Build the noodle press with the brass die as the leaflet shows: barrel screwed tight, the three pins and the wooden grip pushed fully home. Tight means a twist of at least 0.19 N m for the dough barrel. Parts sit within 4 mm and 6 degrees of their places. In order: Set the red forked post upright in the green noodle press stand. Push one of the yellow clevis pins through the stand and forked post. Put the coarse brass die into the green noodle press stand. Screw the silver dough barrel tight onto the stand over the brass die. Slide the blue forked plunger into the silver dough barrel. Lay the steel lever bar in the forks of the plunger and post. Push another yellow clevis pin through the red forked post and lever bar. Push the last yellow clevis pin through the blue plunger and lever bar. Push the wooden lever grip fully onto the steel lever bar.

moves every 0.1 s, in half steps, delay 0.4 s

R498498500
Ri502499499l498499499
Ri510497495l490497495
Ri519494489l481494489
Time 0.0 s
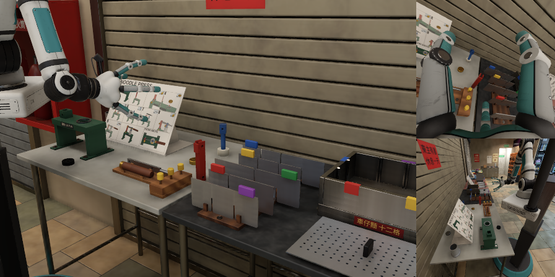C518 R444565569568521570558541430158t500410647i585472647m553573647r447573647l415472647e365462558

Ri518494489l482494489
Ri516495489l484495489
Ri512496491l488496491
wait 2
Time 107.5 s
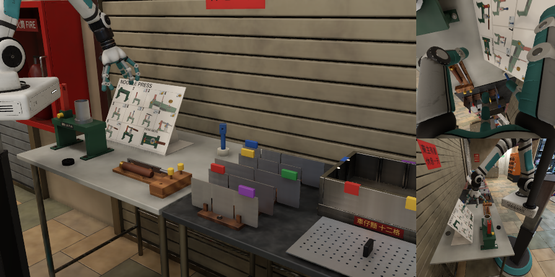C518 R417577676536593498593464488090t500441646i613463629m530541647r471540647l388464629e353455610

R614492470467466478500t500511500m498497500
R612498470463466478500t500505500m499499500r501499500
R611504468461464479500t500507498i499501501m494492498r506492498l501500502
R609514465456460483500t500501500i500500499m499499500r501499500l500499500
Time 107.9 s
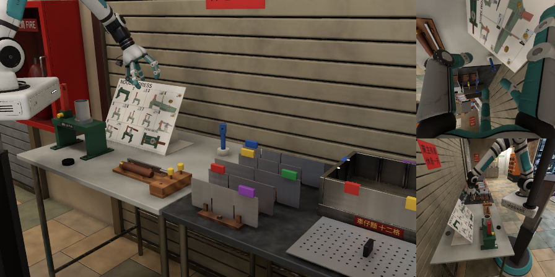C518 R444574671553585492584449518068t500452647i613463629m523532647r477531647l388464629e361459613

R607526467452458484500t500501500i500500499
R591554474449456488500t500508498i498500501m497496498r503496498l502501502
R574584484446456493500t500499500i501499499m501502500r499502500l499500500
R554604495450458498500t500501501
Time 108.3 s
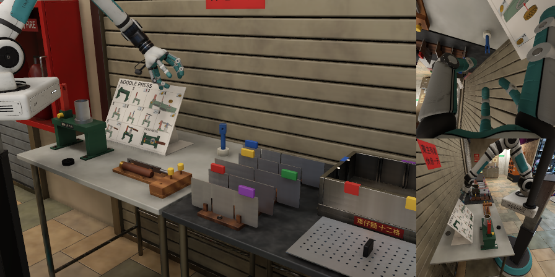C518 R470574664567573486567448554054t500462646i612464630m520527646r480527646l388464629e373465617

R536612502455460501500i501500499
R525608506463466502500i501500500
R521598508473472502500
R518572503484482501500
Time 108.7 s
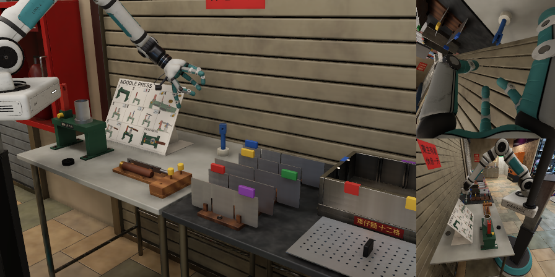C518 R490588659577562483541473587051t500465645i612463630m519526646r481526645l387463629e387479624

R514542498492492501500
R508518499
R502506498500498500500
hold
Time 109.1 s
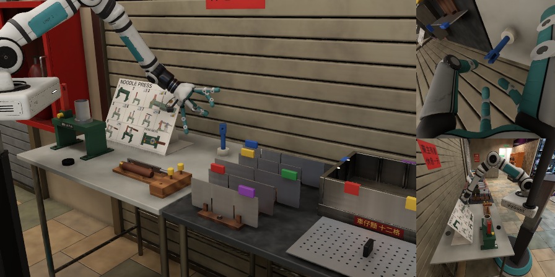C518 R497611661580559486518499598055t500464647i613463629m521529646r479529646l389464631e396495630

hold
hold
hold
R507504497t500501500m500499500
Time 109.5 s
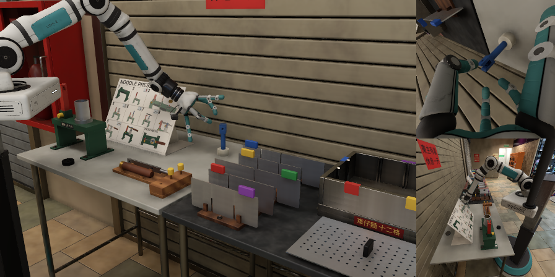C518 R499614661580559487516500599055t500464647i613463629m521529646r479529646l389464631e398497630

R517512495t500505500m498497500r502497500
R528520492t500505500m498496500
R534526491t500504500m498496500r502497500
R532524493t500501500m500500501r499500500
R525516494t500506498i499501501m497497499r502496499l500500499
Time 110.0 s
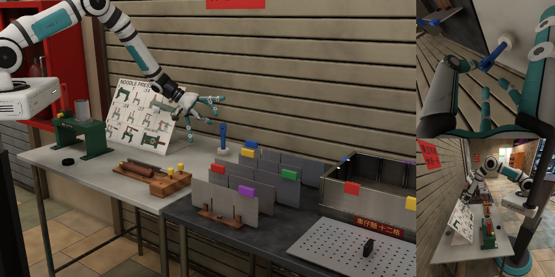C518 R501616661580559487516500599052t500467647i613463629m520528646r480528646l389464631e399499630

R519512493t500501500i500501500m499499500r500500501l499500498
R515508494t500501499r501500500
R507506497t500505498i498500502m497495498r503497498l498500498
Rt500499500i500499499m500500501r501499500l496499496
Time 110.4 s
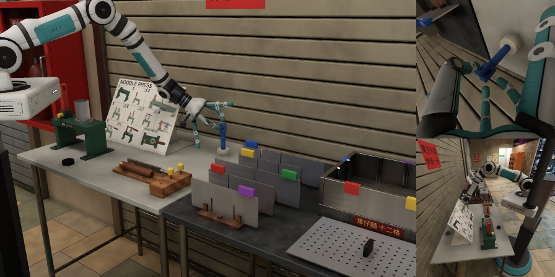C518 R508621660579559487516500599047t500470646i613463629m519526647r481526646l389464631e403506629

Rm500500501l496499496
Rt500496502l494498494
hold
Ri502500498
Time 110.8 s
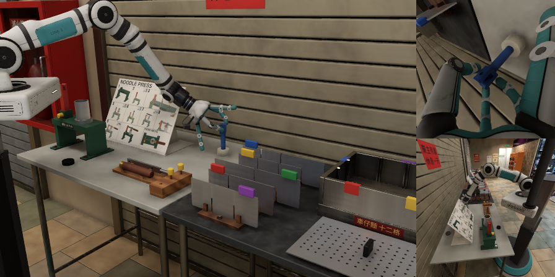C518 R510623659580559487516500599039t500474645i612463630m516522646r483524645l392465634e405509629

Rt500503500i504499496m497496499r501497500l497499497
Rt500506500m495494499r503495500l497499497
Rt500509500m494491500r505492500
Rt500511500m493491500r507491500
Rt500503499m499498499r502498499
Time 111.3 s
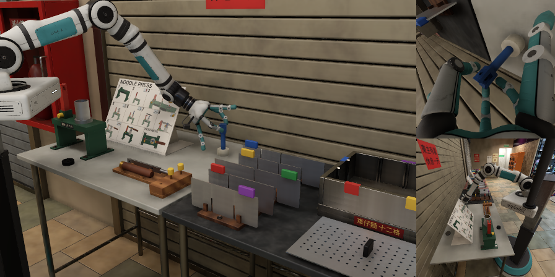C518 R510623659580559487516500599043t500471647i608465634m517523647r483524646l390465632e405509629

Rt500508495i502499498m496494495r504495496l499499499
Rt500516488i499500500m492487489r507489491l501500501
Rt500522485i497501503m489483487r510485489l504501504
R498490498t500520487i495502504m490484489r508486491l507502505
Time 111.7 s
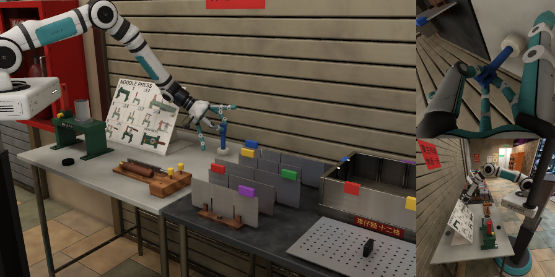C518 R510623659580559487516500599026t500479647i609465633m512517647r488517646l390465632e405509629

R498478498i496501503m492483490r507486492l507502505
R498456498t500517490i496501503m494485492r505487494l506502505
R496434497t500513493i495502503m497488495r502491496l506502504
R496420497t500515491i497501502m496486493r503489494l506502504
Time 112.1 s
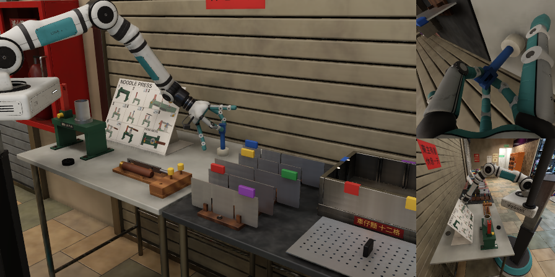C518 R510622659580559487516500599020t500482644i604466637m508516644r491516644l396466637e404509629

R498416498t500518490m495484492r504487493
R498428498t500520487i496501502m493483489r505485491l504501502
R498450498i496501502m494483490r505485492l504501502
R498474498
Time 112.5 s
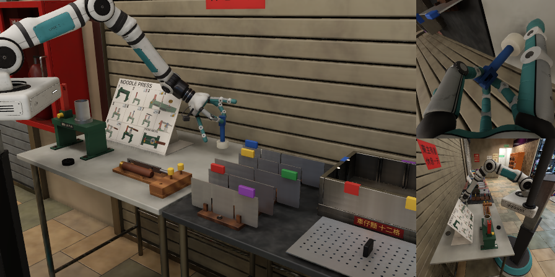C518 R510610659580559487516500599020t500481644i599468641m509515645r491516644l402468641e401499627

Ri496501502l504501502
hold
R496496497i496502502m495482490r504485492l503501501
hold
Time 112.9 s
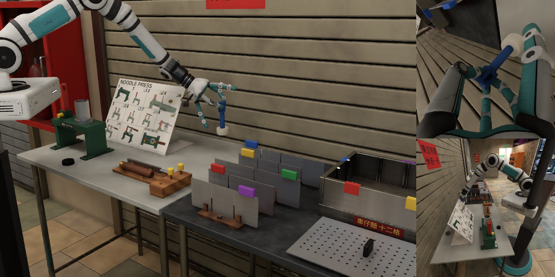C518 R510599659580559487516500599020t500482644i595469642m509515644r491515644l406469643e398492625

Ri497501501l502501501 B499497500
B495490500
B489479500
B484468500
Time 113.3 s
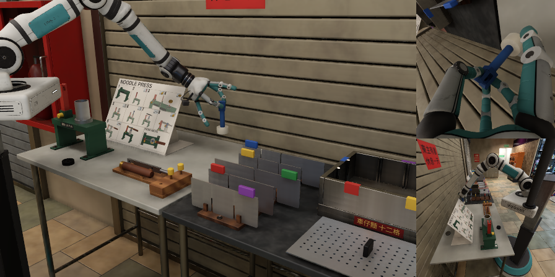C518 R510599659580559487516500599020t500482644i591471644m509515644r491515644l410470645e398492625

Rm496482490r503485492 B480458500
B476451500
B474447500
B473446499
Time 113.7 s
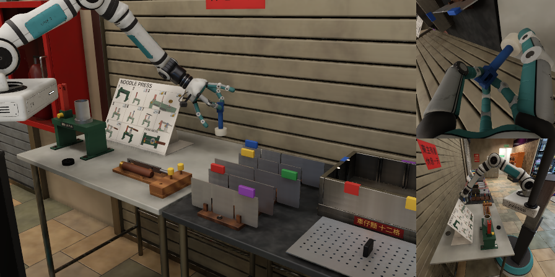C518 R506599651580559487516500599020t500482644i589471645m509515644r491515644l411471645e394491616

B474446499
Rm497482490r502484492 B475448500
B477453500
R498498500 B480460500
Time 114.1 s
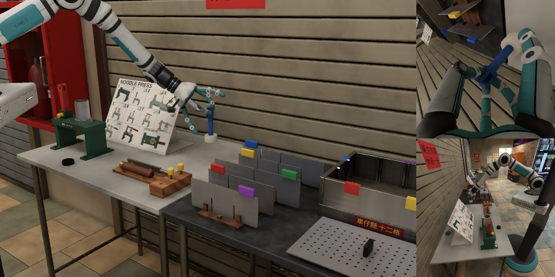C518 R494599623580559487516500599020t500481644i589471645m509515644r491515644l411471645e384492593

B485469500
B490479500
Rm497482490r501485492 B495490500
hold
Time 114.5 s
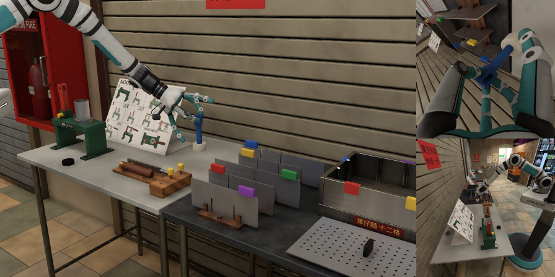C518 R486599605580559487516500599020t500481645i589471645m510514644r491515644l411471645e374492571

hold
hold
Rt500521486m498481490r500485493
hold
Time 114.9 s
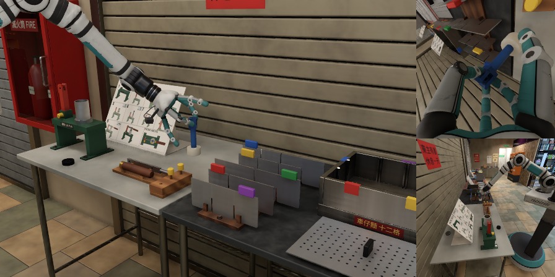C518 R484599599580559487516500599020t500481645i589471645m510514644r490515644l411471645e372493565

hold
hold
R494496497506508501500
R487494496516518501500
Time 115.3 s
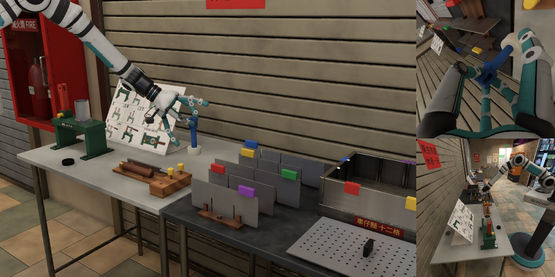C518 R484599599580559487516500599020t500481645i589471645m510514644r490514644l411471645e372492565

R477494494528532501500
R467496493538548502500
R458496495546558504500m499482490r499485493
R450498498548564504500
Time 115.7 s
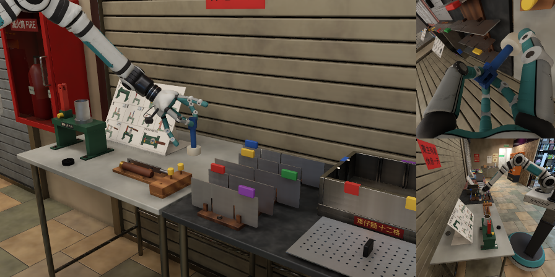C518 R483599599578560485523494597020t500481645i589471645m510514644r490514644l411471645e371492566

R441500502548568504500
R436502508548568506500
R431504513545570507500
R426504518545570509500m499482491r498485494
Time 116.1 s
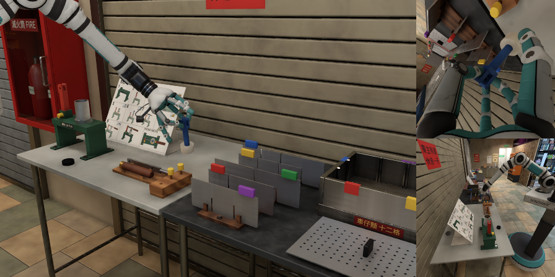C518 R472599598566570474565463566020t500481645i589471645m510514644r490514644l411471645e368489567

R419504525543570511500
R414502532540572513500
R410500540538574514500
R407496548536574518500
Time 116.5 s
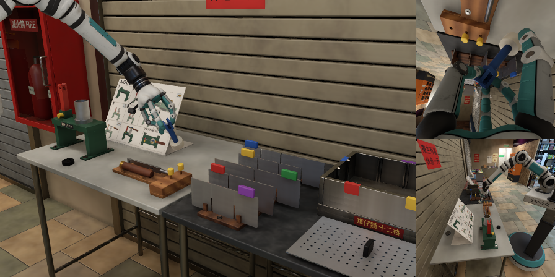C518 R458601601549582470587453516020t500481645i589471645m510514644r490514644l411471645e365487569

R404492555533574520500
R403486559531572521500
R402480563528570525500t501522486r497485494
R404476567526568529500
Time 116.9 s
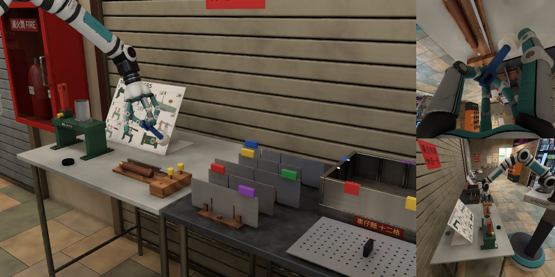C518 R438602611524594475583467454020t500481644i589471645m511514645r490514644l411471645e361484570

R409470570521564530500
R411464571519560532500
R413458571517556533500
R418454570515554535500
